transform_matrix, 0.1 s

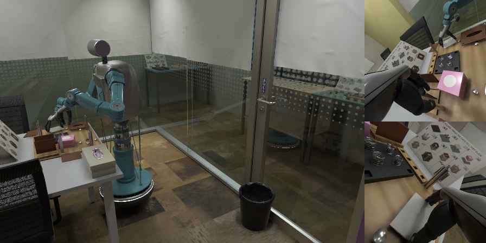R 478 -200 775, 0 1 -100, 95 32 0, 96, tips 15 -11 123, 21 103 125, 4 102 125. L 419 251 952, 0 1 -100, -71 71 0, 24, tips 15 -27 124, 21 -66 126, 4 -66 125. Base. Camera 530 2005 1517, -45 -82 -34, -87 49 -2
right matrix: -0.316 0.949 -0.004 0.478 0.949 0.316 0.009 -0.200 0.010 -0.001 -1.000 0.775; gripper: 0.096; thumb: 0.015 -0.011 0.123; index: 0.021 0.103 0.125; middle: 0.004 0.102 0.125
left matrix: -0.707 -0.707 -0.001 0.419 -0.707 0.707 0.006 0.251 -0.003 0.005 -1.000 0.952; gripper: 0.024; thumb: 0.015 -0.027 0.124; index: 0.021 -0.066 0.126; middle: 0.004 -0.066 0.125
base: 0.000 0.000 0.000

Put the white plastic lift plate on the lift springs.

right matrix: -0.317 0.949 -0.002 0.478 0.949 0.317 0.009 -0.200 0.009 0.000 -1.000 0.776; gripper: 0.083; thumb: 0.015 0.003 0.126; index: 0.021 0.096 0.127; middle: 0.004 0.095 0.126
left index: 0.020 -0.067 0.126
